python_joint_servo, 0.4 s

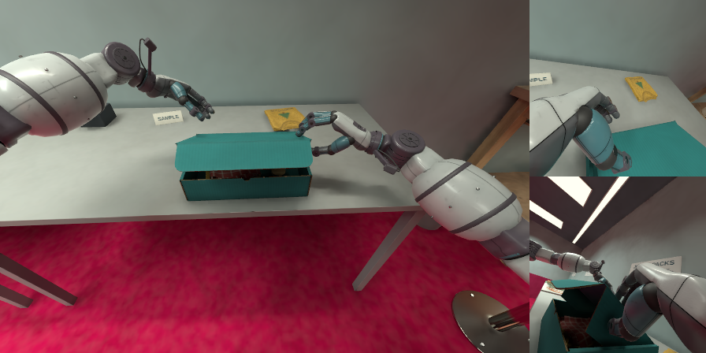R joints 64 52 -28 101 141 -37 -63, 759 -177 157, 27 82 -51, 39 40 83, 38, tips 21 29 153, 30 89 155, 6 87 154. L joints 116 41 -75 70 108 -60 38, 925 138 180, -29 -70 -65, -95 12 29, 78, tips 21 -9 154, 30 -107 155, 6 -107 155. Torso joints 333. Base. Head -5 42. Camera 248 -8 490, 74 -7 -67, -9 -100 0
right.servo_j([1.116, 0.910, -0.490, 1.765, 2.457, -0.647, -1.099])
right.gripper.move(0.038)
right.move_thumb(0.021, 0.029, 0.153)
right.move_index(0.030, 0.089, 0.155)
right.move_middle(0.006, 0.087, 0.154)
left.servo_j([2.020, 0.710, -1.305, 1.226, 1.884, -1.044, 0.663])
left.gripper.move(0.078)
left.move_thumb(0.021, -0.009, 0.154)
left.move_index(0.030, -0.107, 0.155)
left.move_middle(0.006, -0.107, 0.155)
torso.move(0.333)
base.move(0.000, 0.000, 0.000)
head.move(-0.089, 0.734)

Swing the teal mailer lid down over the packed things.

right.servo_j([1.115, 0.910, -0.490, 1.766, 2.457, -0.647, -1.100])
right.move_index(0.030, 0.087, 0.154)
left.servo_j([2.024, 0.632, -1.350, 1.110, 1.873, -1.145, 0.776])
left.gripper.move(0.096)
left.move_thumb(0.021, 0.001, 0.154)
left.move_index(0.030, -0.117, 0.155)
left.move_middle(0.006, -0.117, 0.155)
head.move(-0.090, 0.732)
